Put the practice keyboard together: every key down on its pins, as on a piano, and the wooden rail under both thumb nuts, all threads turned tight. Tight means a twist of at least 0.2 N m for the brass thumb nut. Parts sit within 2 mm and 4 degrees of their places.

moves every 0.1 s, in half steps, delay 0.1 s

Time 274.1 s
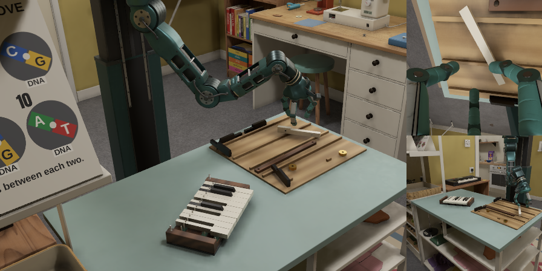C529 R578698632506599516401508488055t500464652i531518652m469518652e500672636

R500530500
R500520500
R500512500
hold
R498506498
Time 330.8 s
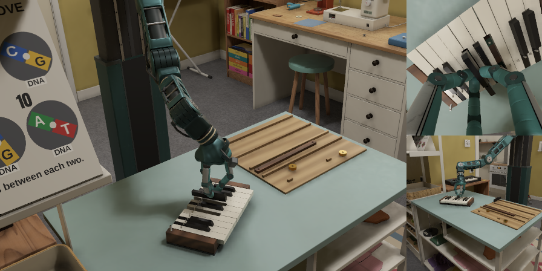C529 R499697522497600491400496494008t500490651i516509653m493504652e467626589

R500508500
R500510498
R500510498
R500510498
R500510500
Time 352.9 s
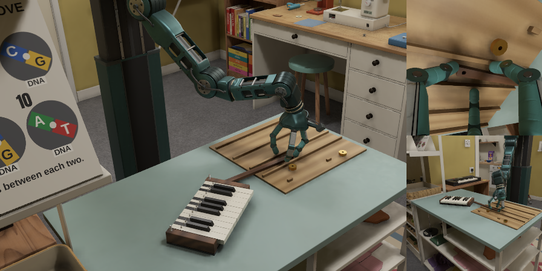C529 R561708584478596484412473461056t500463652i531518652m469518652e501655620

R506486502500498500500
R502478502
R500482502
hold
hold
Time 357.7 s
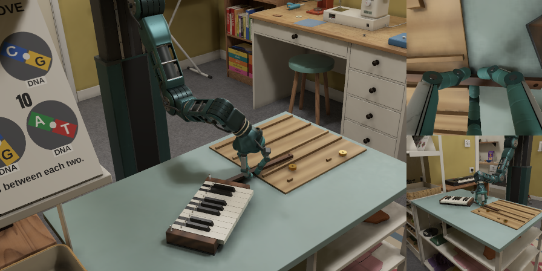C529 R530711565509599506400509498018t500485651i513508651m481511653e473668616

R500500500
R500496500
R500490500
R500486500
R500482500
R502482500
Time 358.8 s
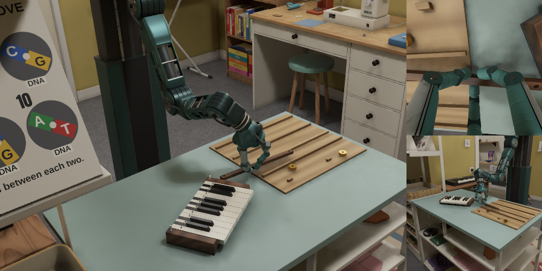C529 R530706565508599505400509498018t500485651i512507651m480511653e473668615

R500478500
R502466498
R500458500
R496440498498492500500
R492426493498480500500
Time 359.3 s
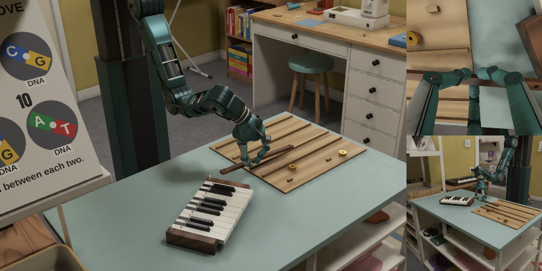C529 R530698565509599505400509498018t500485651i512507651m480511653e474666613

R483420483494456498500
R480422470488436495500
R502424444477434484500
R530426420468440471500
R543440405458442469500
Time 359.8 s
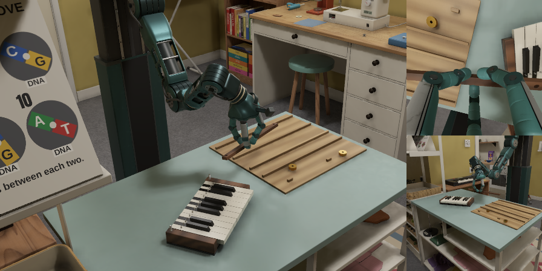C529 R529677556516599497412513455018t500485651i512507651m480511653e478656598

R542456399450442476500
R532474396441446487500
R518486399434450497500
R503496406431452509500
R493500413430454519500
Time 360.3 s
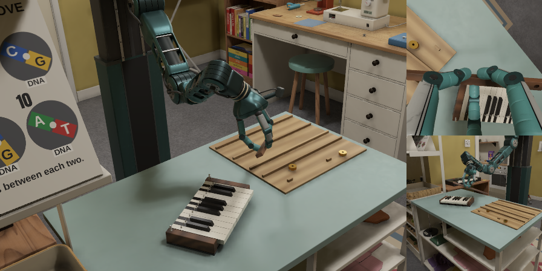C529 R537668529537586465445490417018t500486651i512507651m480511653e480645588

R484500421434454527500
R477500430437452533500
R471498440443452540500
R466500447446452544500
R461500457452450548500
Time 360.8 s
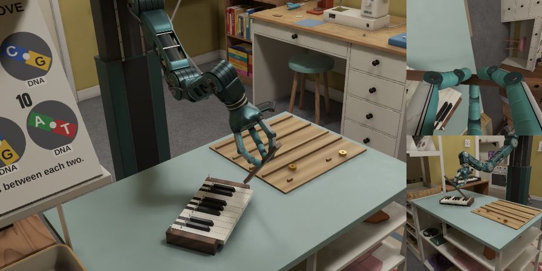C529 R532667510538569439492436423018t500486651i512507651m480511653e482642587

R459502465460450555500
R454502474465450560500
R449502482471448562500
R444504492479448565500
R442506500487450565500
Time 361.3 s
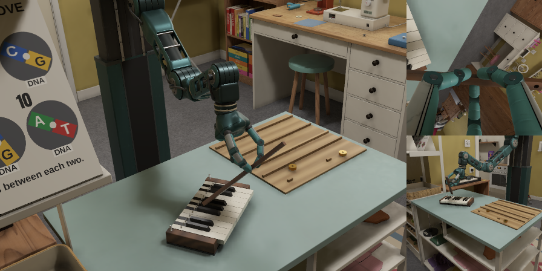C529 R520667503536567435556429457018t500486650i512507651m480511653e482642587

R437506509495450568500
R434506519501450568500
R429508531509450567500
R429510543515448565500
R427512559523446560500
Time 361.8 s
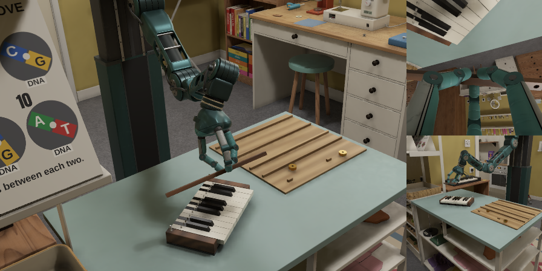C529 R504668508520584449596474494018t500486650i512507651m480511653e482645589

R430522573530444552500
R438542581535444539500
R448562582538446527500
R457572559529448518500
R468572528515452511500
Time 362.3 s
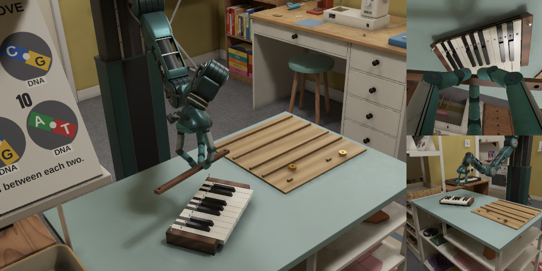C529 R488678527505598481592503540018t500486650i512507650m480511653e476656598

R479572506506468506500
R492568499500484504500
R498556498498494502500
R500542500
R500524500
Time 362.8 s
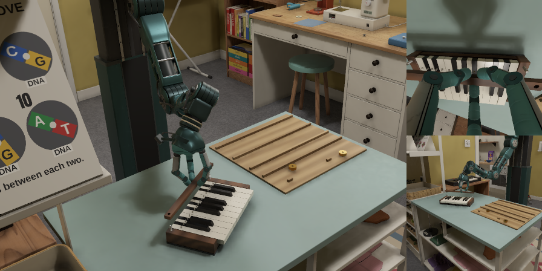C529 R484694529504599486581505558018t500486650i512507650m480511653e471662604

R500510500
hold
hold
R500504500500500498500
R500508500
R498512502500500496500
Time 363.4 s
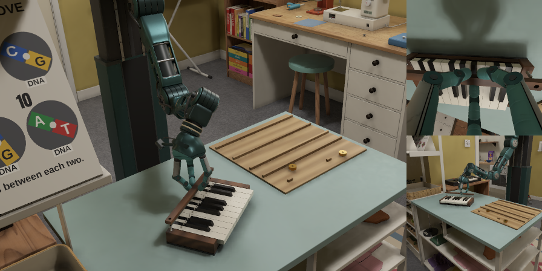C529 R484696529504599485581505558018t500486650i512507650m480511653e471663604

R498512502
R500510500
R500510500
R500510500
R500510502
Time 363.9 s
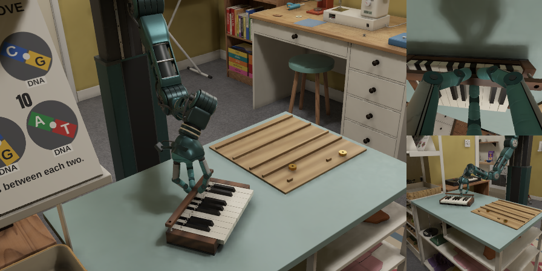C529 R484699529506599486581504558018t500486650i512507650m480511653e470663605

R500508500
R500508500
hold
hold
hold
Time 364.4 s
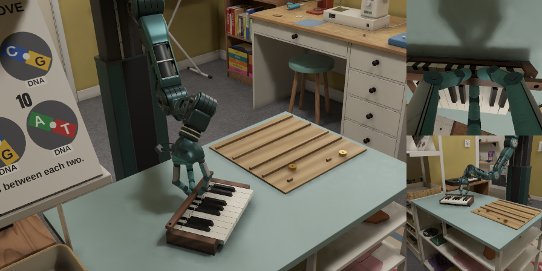C529 R484700529506599486581504558018t500486650i512507650m480511653e470664605

R500504500
R500508500
R500510500
R500510500
R500510500
R500510500
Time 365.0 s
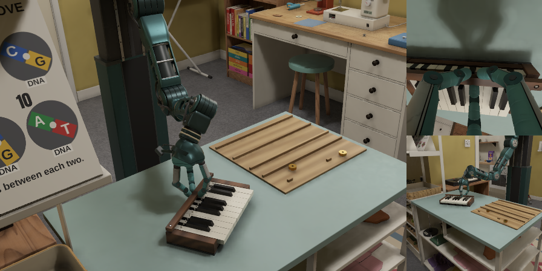C529 R484702529506599486581504558018t500486650i512507650m480511653e470664606

Rt500500499i498499499m509495496
Rt500494501i505503501m503498498
Rt500490502i509505502m498501499
Rt500490502i509505502
Ri508504501m498501499
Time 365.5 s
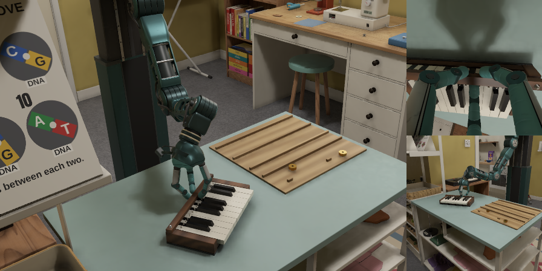C529 R484702529506599486581504558030t500477652i519511652m479512652e470664606

Ri503502501
Ri501500500
Rt500501500
R502498500
R502494500
R500486500
R500482502
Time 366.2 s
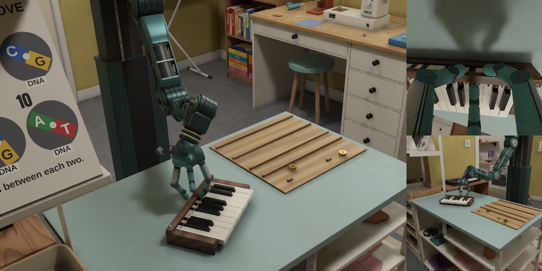C529 R484701529506599485581504558034t500475652i522513653m478513652e470664606

hold
R500496500
hold
hold
R502484500500498500500t500501500i498499500m501499501
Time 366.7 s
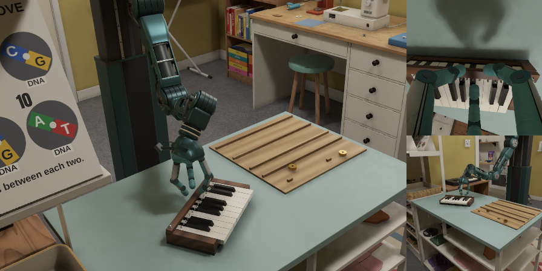C529 R484699529506599485581504558034t500475652i522513653m478513652e470663605

R508468505500496500500i498499499m501500500
R531466516500482502500i499500500
R560480531502466506500t500498500i501501500m499501500
R589492545501450510500t500497500i503502500m498501500
R608498554501438510500t500501500i500500501m499500500
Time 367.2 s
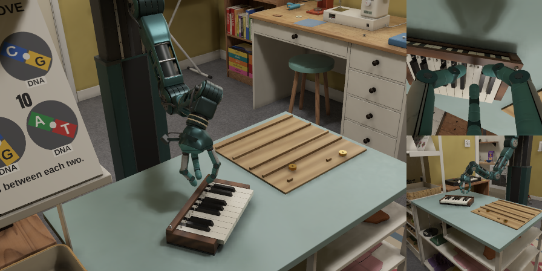C529 R495692534505599487567506574034t500474652i522513652m478513652e474664608

R616502559503434510500t500505499i495497499m505497499
R620502559503432508500t500502500i498499500m502499500
R620502559505430508500t500502499i497498498m503498499
R620502559506430506500t500498501i501501501m499501501
R620502561506430506500i501501501
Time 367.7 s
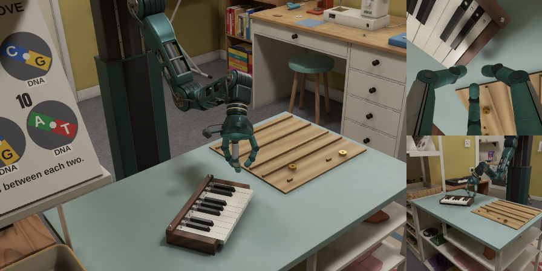C529 R525692550502600493511507599028t500478652i519511652m480511652e484664615

R620502561504432504500
R616502559506434504500
R612502555506436502500
R600506550506442500500
R587514543504450500500
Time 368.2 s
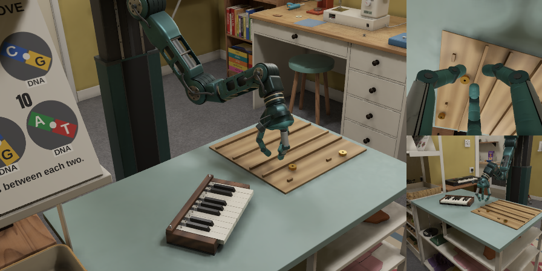C529 R554693565500600498455502589031t500476653i521512653m479512653e495659618

R560530531504464500500
R535544519502478498500
R514546505
R504540500
R500524498
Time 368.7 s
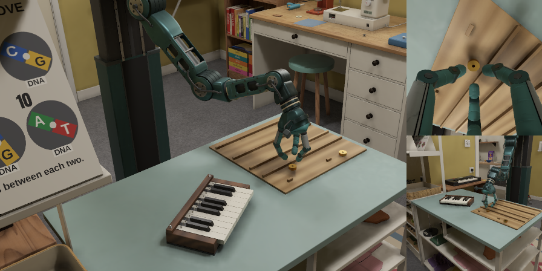C529 R563701569500600500440500580031t500476653i521512653m479512653e498657619

hold
R500502500500500500500
hold
R500504500
R500516498
R500530498
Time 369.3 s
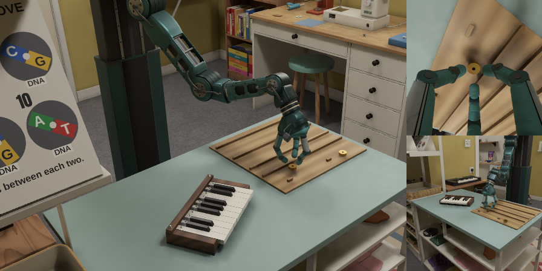C529 R563703569500600500440500580031t500476653i521512653m479512653e498658619

R500532500500502502500
R500526500
R500518500500500500500
R500514500
R500510500
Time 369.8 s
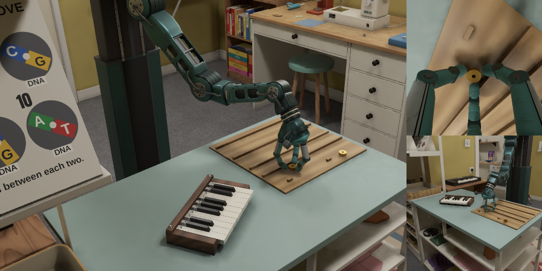C529 R563709569500600500440500580031t500476653i521512653m479512653e497658619

hold
R500504500
Rt500504500i497498500m503498500
Rt500506500i495497500m505497500
Rt500506500
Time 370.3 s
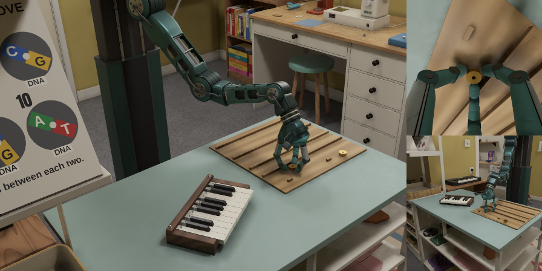C529 R563710569500600500440500580026t500479653i519511653m481511653e497658619

Rt500506500i495497500m505497500
Rt500502499i497498499m503498499
Rt500505497i493496496m507496496
Rt500508496i490494495m510494495
Ri491495495m509495495
